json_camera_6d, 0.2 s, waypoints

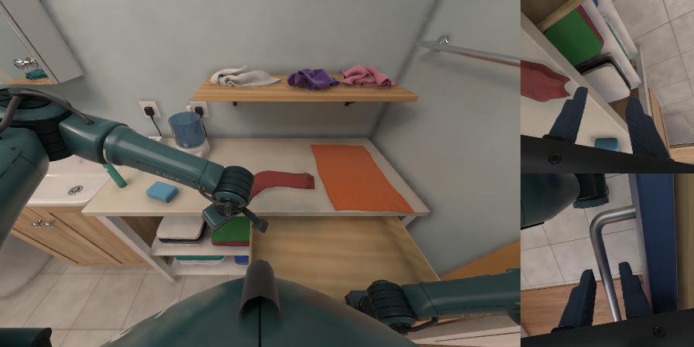R 241 413 450, -1 80 59, -1 -59 80, 26. L -103 128 487, -27 50 82, -69 49 -53, 42. Base. Head 0 43. Camera 1405, 0 -73 -68
{"right": {"position": [0.241, 0.413, 0.450], "rotation": [-1.000, 0.000, -0.015, -0.012, -0.593, 0.805], "gripper": 0.026}, "left": {"position": [-0.103, 0.128, 0.487], "rotation": [0.665, 0.717, -0.211, -0.695, 0.489, -0.527], "gripper": 0.042}, "base": [0.000, 0.000, 0.000], "head": [-0.001, 0.749]}

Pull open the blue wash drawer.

{"right": {"position": [0.241, 0.412, 0.451], "rotation": [-1.000, 0.000, -0.016, -0.013, -0.595, 0.804], "gripper": 0.026}, "left": {"position": [-0.102, 0.128, 0.487], "rotation": [0.665, 0.717, -0.212, -0.695, 0.489, -0.527], "gripper": 0.042}, "base": [0.000, 0.000, 0.000], "head": [-0.002, 0.749]}
